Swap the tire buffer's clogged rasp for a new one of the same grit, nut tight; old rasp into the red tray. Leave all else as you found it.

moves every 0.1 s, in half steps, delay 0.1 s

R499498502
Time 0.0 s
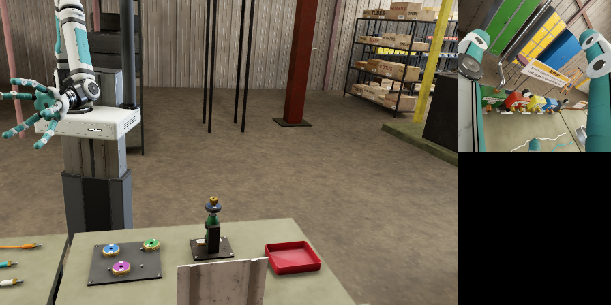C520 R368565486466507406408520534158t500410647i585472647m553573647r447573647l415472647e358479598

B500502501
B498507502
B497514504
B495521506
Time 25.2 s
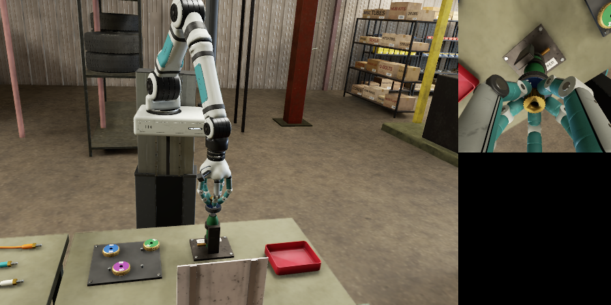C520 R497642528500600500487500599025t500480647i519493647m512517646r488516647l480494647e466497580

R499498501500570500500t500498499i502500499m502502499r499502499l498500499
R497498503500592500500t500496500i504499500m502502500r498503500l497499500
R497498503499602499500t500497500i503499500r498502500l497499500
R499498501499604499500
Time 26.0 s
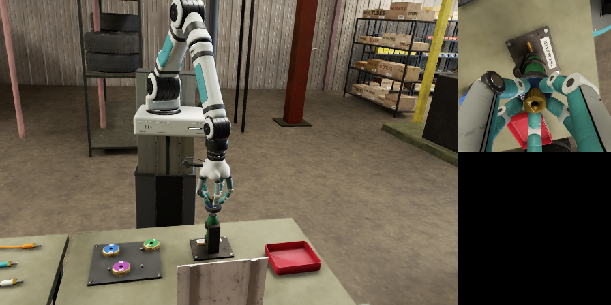C520 R497642528500600500595500530031t500476646i523492646m514519646r486519646l477493646e466497580

R497498503500604500500t500499500
R497498503500604500500t500499501m500500501
R499498501500604500500
R499498501499604499500
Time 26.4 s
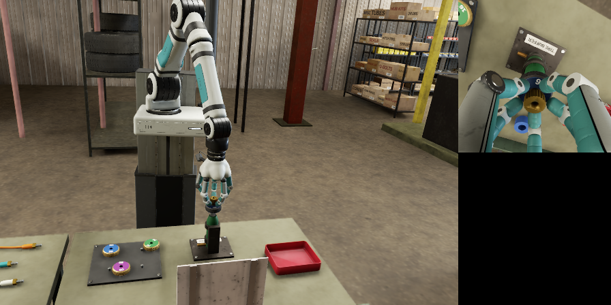C520 R497642528499600500588500453033t500476646i523492646m515520647r486519646l477493646e466497580

R497498503499604499500
R497498503500604500500
R497498500500604500500
R499498501499604499500
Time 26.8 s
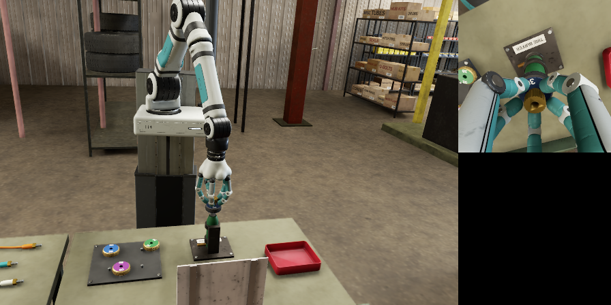C520 R497642528499600500528500404032t500475647i523492646m514520647r486519646l477493646e466497580

R497498503499604499500
R497498503500604500500
R497498503500604500500
R499498501499604499500
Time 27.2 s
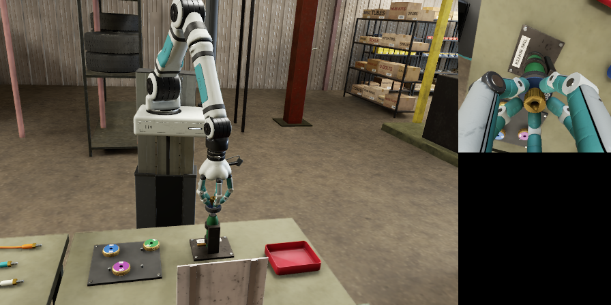C520 R497642528499600500450499413032t500475647i523492646m514520647r486519646l477493646e466497580

R499498501499606499500
R497498503500606500500
R497498503500604500500
R497498503499604499500
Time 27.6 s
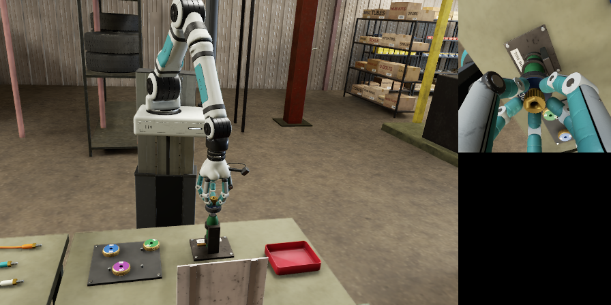C520 R497642528499600500403499476032t500475647i523492646m514520647r486519646l477493646e466497580

R499498501499604499500
R499498501500600500500
R497498503500582500500
R497498503500560500500
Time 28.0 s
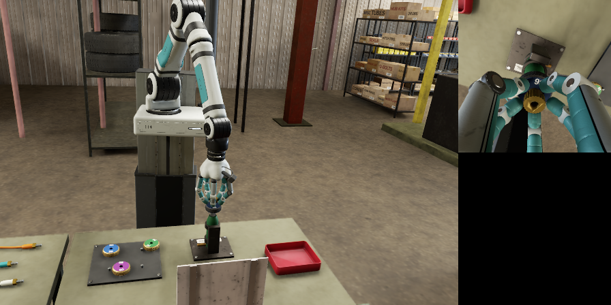C520 R497642528500600500413500550032t500475647i523492646m514520647r486519646l477493646e466497580

R497498503500534500500
hold
R499498501
hold
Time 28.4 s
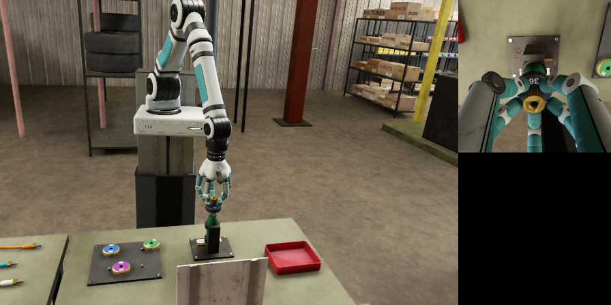C520 R497642528499600500426500567032t500475647i523492646m514520647r486519646l477493646e466497580

Rt500502500i499501500m498498500r501499500l502500500
Rt500506500i496502500m496495500r503496500l505501500
R497498503499498499500
R497498503499494499500t500506500i495501500m496495500r503496500l505502500
R499498501500490500500t500501499i495501500m499499499r503496500l505502500
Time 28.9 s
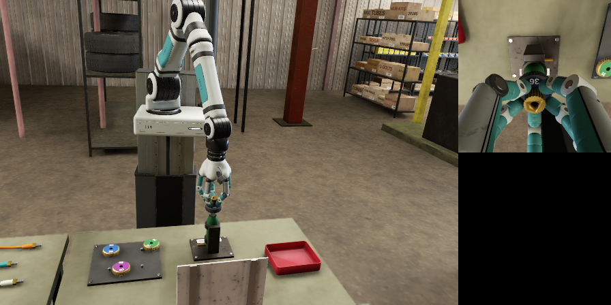C520 R497642528500600500425500566024t500480647i520494647m512516647r488517647l480493647e466497580

R499498501500482500500t500502498i499500499m498497498r501499499l501501499
R499498501500470500500t500506497i494502496m495493495r504494496l506502496
R499498501500452500500t500510495i489503493m492488493r507490493l511504493
R499498501500436500500t500511495i486504493m491486492r509488492l514505492
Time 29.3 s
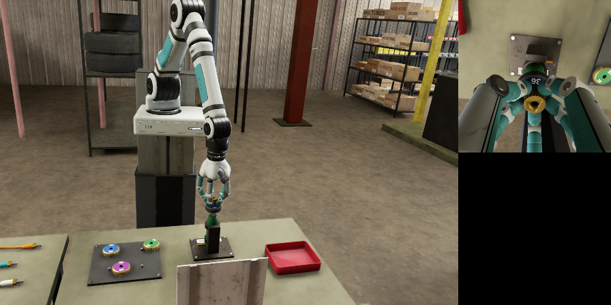C520 R497642528500600500414500551023t500481647i519494646m511516647r488516647l482494646e466497580

R497496503500418500500
R497496503500404500500i488503494
R499496501500398500500
R499496501500398500500
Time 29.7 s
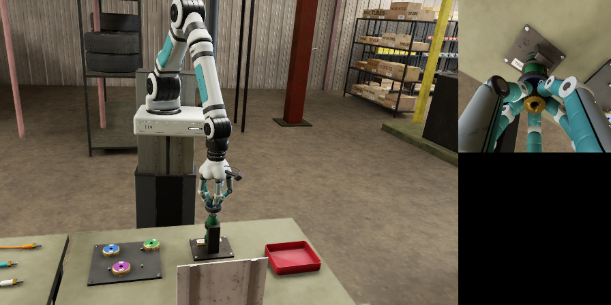C520 R497642528500600500401499488021t500481646i518495646m511515647r489515646l482494646e466497580

R497496503500398500500
R497496503500396500500
R499496501500396500500
R499496501500396500500
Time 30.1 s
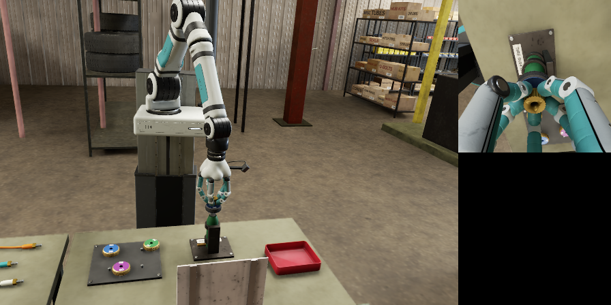C520 R497642528500600499439499421021t500481646i518495646m511515647r489515646l482494646e466497580

R499496501500398500500
R499496501500398500500
R499496501501396501500
R497496503501396501500
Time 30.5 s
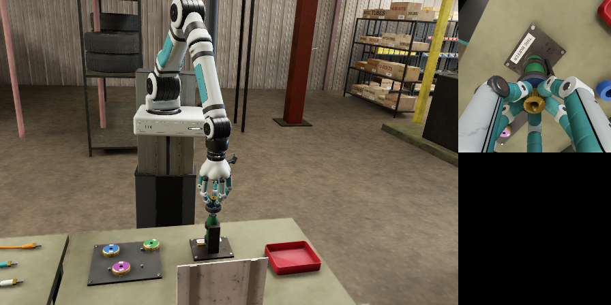C520 R497642528500600500514500401021t500481647i518495646m511515647r489515646l482494646e466497580

R497496503500396500500
R497496503500398500500
R497496503500398500500
R499496501500396500500
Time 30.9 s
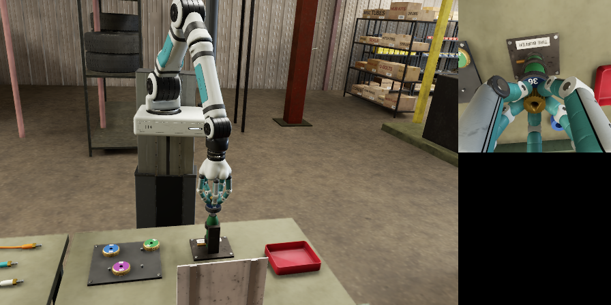C520 R497642528500600500580500440021t500481647i518495646m511515647r489515646l482494646e466497580

R499496501500396500500
R499496501500396500500
R496496501500398500500
R496496501500398500500i487503493l512506493
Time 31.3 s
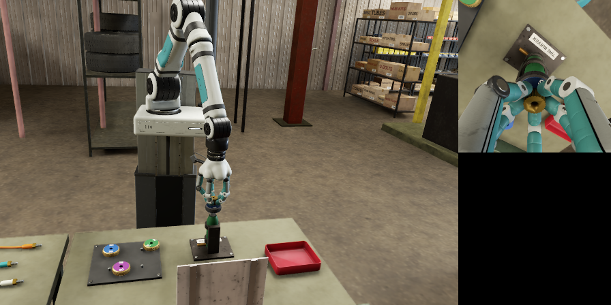C520 R497642528500600500599500516021t500481647i518495646m511515647r489515646l482494646e466497580

R499496501500396500500
R499496501500396500500
R499496501499396499500
R499496501499398499500
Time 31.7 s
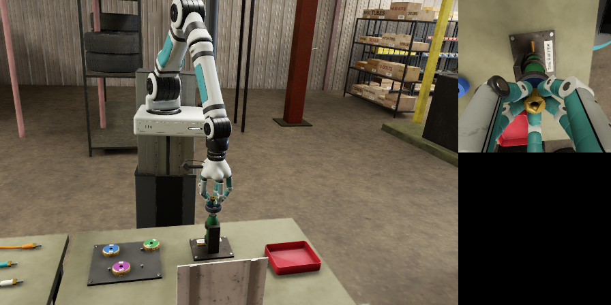C520 R497642528500600500558500581021t500481647i518495646m511515647r489515646l482494646e466497580

R497496503500398500500
R499496501500410500500
R499496501500428500500
R497496503499456499500m490488491l512504493
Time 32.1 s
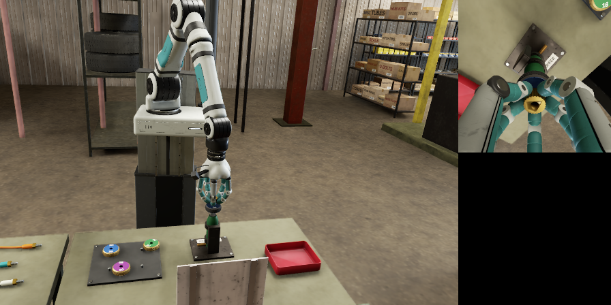C520 R497642528500600500491500600021t500481647i518495646m511515647r489515646l482494646e466497580

hold
R499496501500498500500
hold
Rt500508496i489502495m492489494r507490494l510504495
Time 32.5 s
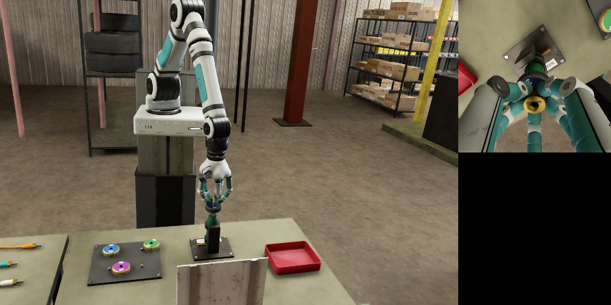C520 R497642528500600500477500597021t500481647i518495646m511515647r489515646l482494646e466497580

R499496501500502500500t500504499i495501498m497495498r503496498l504502498
R499496501500504500500t500499500i500499500m500500499r500501500l499500500
R497498503499508499500m500500499
R497498503499512499500t500499499i501500499m500500499r499500499
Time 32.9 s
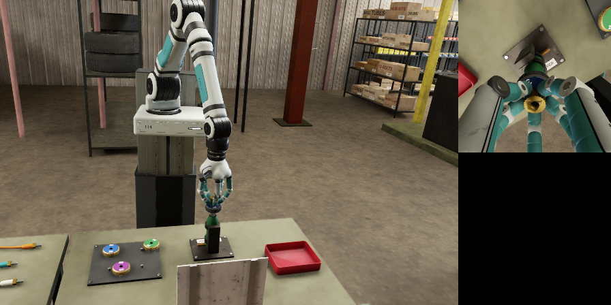C520 R497641528500600500480500598024t500480647i519494647m512516647r488517647l481494646e466497580

R497498503500524500500t500499500m500501500r499500500l499499500
R499498501500540500500t500498500i502500500m501502500r498501500l498499500
R499498501500564500500t500496500i504499500m502503500r498503500l496498500
R497498503500588500500t500497500i503499500m502503500l498499500
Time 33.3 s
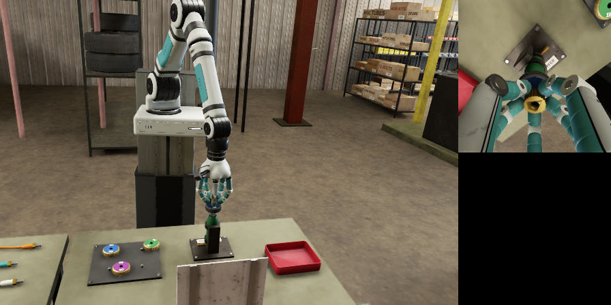C520 R497642528500600500505500600027t500478647i520494646m513517647r487517647l480493646e466497580

R497498503500602500500i501499500r499501500
R497498503500604500500r500501500l499500500
R497498503500604500500i500500501
R499498501499604499500
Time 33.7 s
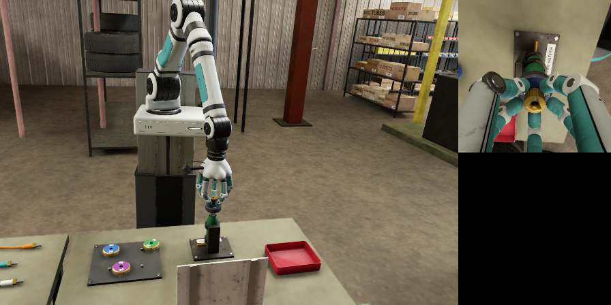C520 R497641528500600500573500569032t500476647i522493646m514520647r486519646l478492646e466497580

R499498501499604499500i501500500
R497498503500604500500
R497498503500606500500
R499498501500606500500
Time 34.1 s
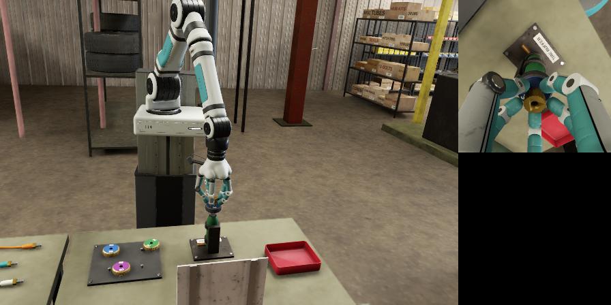C520 R497642528500600500600500495032t500476647i523493646m515520647r486520646l477492646e466497581

R499498501500604500500
R496498501500604500500
R496498501499604499500
R497498503499604499500
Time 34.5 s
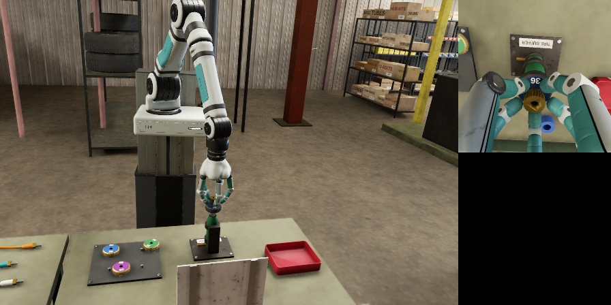C520 R497642528499600500566500425032t500476647i523493646m515520647r486520646l477492646e466497580

R497498503500604500500
R499498501500604500500
R499498501499604499500
R497498503499604499500
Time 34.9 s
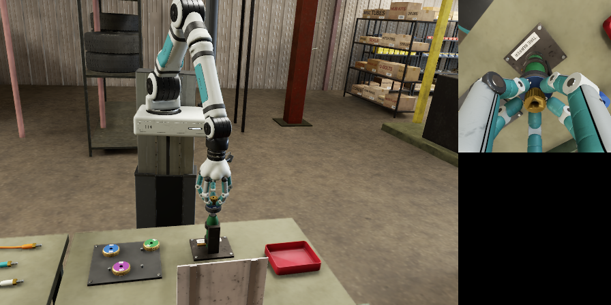C520 R497642528499600500492500400032t500476647i523493646m515520647r486520646l477492646e466497580

R497496503500604500500
R499496501500604500500
R499498501499604499500
R497500503499604499500
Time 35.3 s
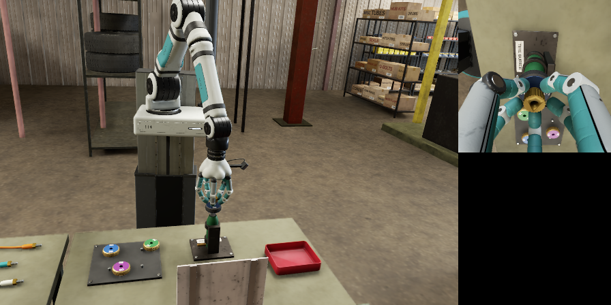C520 R497641528499600500423499437032t500476647i523493646m515520647r486520646l477492646e466497581

R497498503500606500500
R499498501500606500500
R499498501499604499500
R497498503499602499500
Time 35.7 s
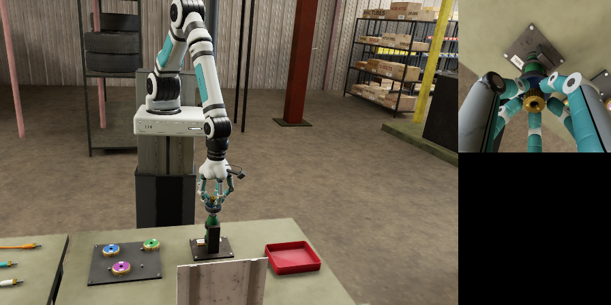C520 R497641528500600500401500512032t500476647i523493646m515520647r486520646l477492646e466497580

R497498503500586500500
R499498501500566500500
R499498501500538500500
hold
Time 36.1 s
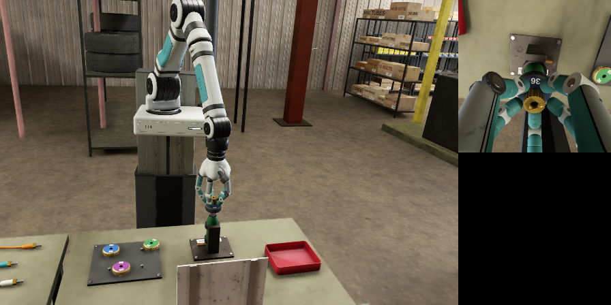C520 R497641528500600500424500565032t500476647i523493646m515520647r486520646l477492646e466497580

R497498503500502500500
hold
Rt500502499i499500500m499498499r500499500
Rt500505499i496501500m497495499r502496500l504502500
R499498501500498500500t500505500m496495500
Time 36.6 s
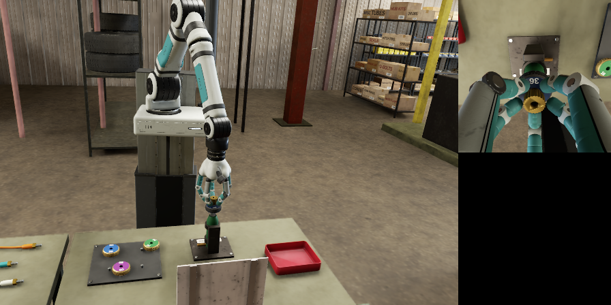C520 R497641528500600500426500567030t500478646i523493646m514518647r486519647l477492646e466497580

R497498503500494500500t500504500i496501500m497496500r503496500l504502500
R497498503499492499500t500504500i495501500r503496500l505501500
R497498503499484499500t500499500m500500499r503496500l501500500
R497498503500472500500t500499500i498501500r500500499
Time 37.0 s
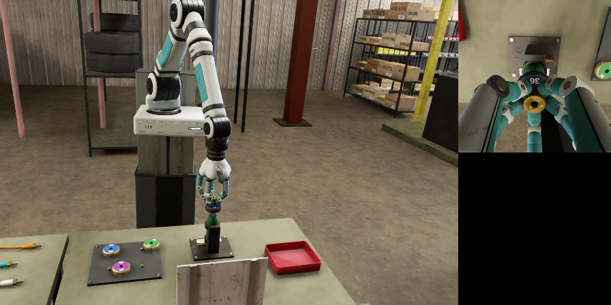C520 R497641528500600500421500561024t500480647i519494647m512516647r488516648l481493647e466497581

R499498501500456500500t500504498i495502497m496494497r504495497l506502497
R499500501500440500500t500509496i490503494m492490495r507492494l511504494
R497498503500422500500t500512494i487504492m490487492r510488492l515506492
R497498503500406500500t500510495
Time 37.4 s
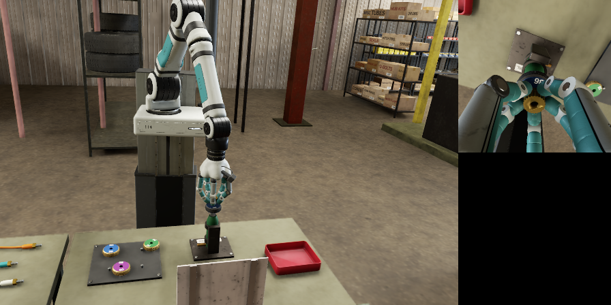C520 R497641528500600500402500520022t500481646i518494646m511515647r489515647l482494646e466497581

R497498503500400500500
R497496503500398500500l513504493
R497498503500396500500
R497498503500396500500
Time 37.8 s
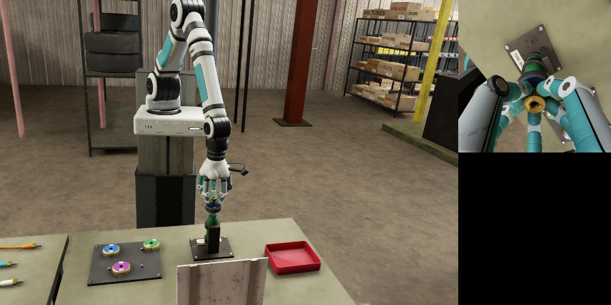C520 R497641528500600500416500445021t500481646i518494646m511515646r489515646l482494646e466497581

R497496503500396500500
R497498503500396500500
R497498503500398500500
R497496503500398500500
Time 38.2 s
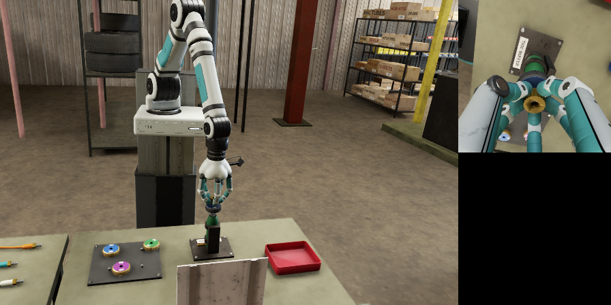C520 R497641528500600500480500402021t500481646i518494646m511515646r489515646l482494646e466497581

R497498503500396500500
R497498503500396500500
R497496503500398500500
R497498503500398500500m492487492r508489493
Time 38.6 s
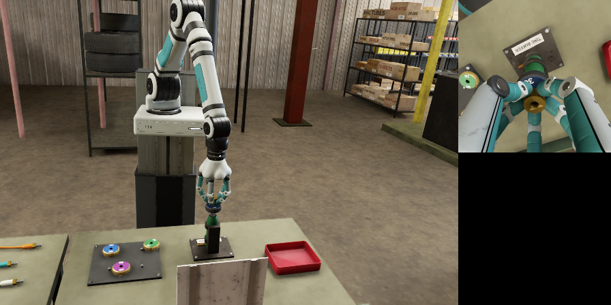C520 R497641528500600500556500417021t500481646i518494646m511515646r489515646l482494646e465496581

R497498503499396501500
R497496503499396501500
R497496500501396501500
R497498500501396501500
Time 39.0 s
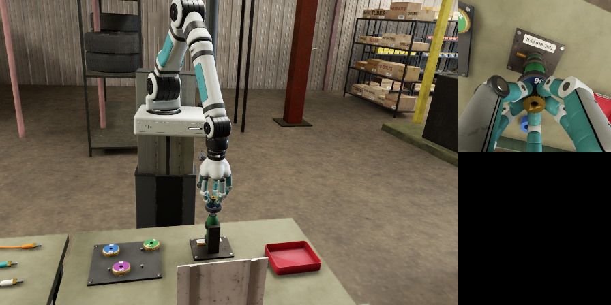C520 R497641528500600500598500482021t500481646i518494646m511515646r489515646l482494646e466497581

R497498503500398500500
R497496503500398500500
R497498500500396500500
R499498501500396500500
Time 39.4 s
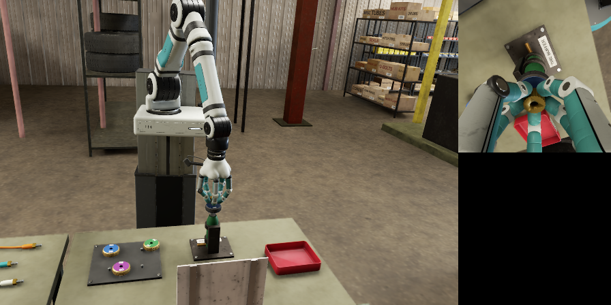C520 R497641528500600500582500557021t500481646i518494646m511515646r489515646l482494646e466497581

R499496501500398500500
R499498501500398500500
R499498501500396500500
R497496503499406499500
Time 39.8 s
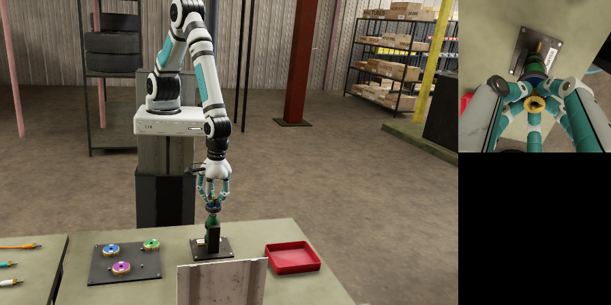C520 R497641528499600500517500599021t500481646i518494646m511515646r489515646l482494646e466497581

R499496501499424499500
R499498501500452500500
R499498501500480500500
hold
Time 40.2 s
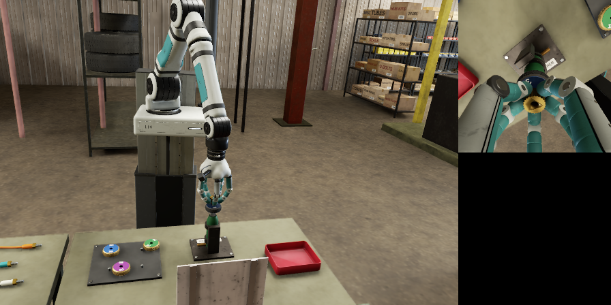C520 R497641528500600500478500598021t500481646i518494646m511515646r489515646l482494646e466497581

hold
R499498501500502500500t500507497i492503496m494491495r506492496l509503496
R499498501500504500500t500502499i498501499m498497499r502498499l503501499
R499498501500508500500t500499500i501500500m500501500r499500500l499500500
